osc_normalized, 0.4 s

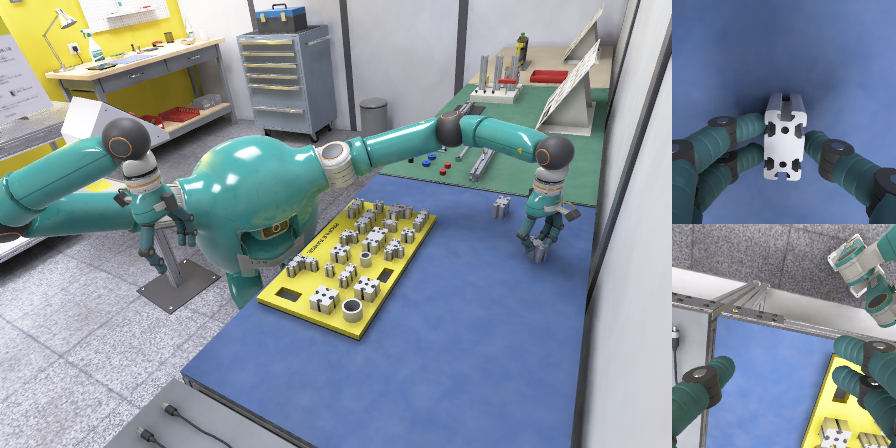R 356 -218 211, 0 1 -100, -79 62 0, 67, tips 0 -43 146, 12 41 147, -12 41 147. L 525 565 39, 0 1 -100, 0 -100 -1, 25, tips 0 21 146, 12 -20 147, -12 -20 147. Base. Camera 1081 -128 655, -79 27 -55, 39 91 -11

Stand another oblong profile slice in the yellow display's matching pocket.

[0.000, 0.000, 0.000, 0.000, 0.000, 0.000, -0.08, 0.000, 0.000, 0.000, 0.000, 0.000, 0.000, 0.000, 0.000, 0.000, -0.001, -0.003, 0.049, 0.000, 0.000, 0.000, 0.92, 0.000, -0.095, -0.033, 0.000, 0.080, -0.022, 0.000, 0.080, -0.022, 0.000, 0.000, 0.000]
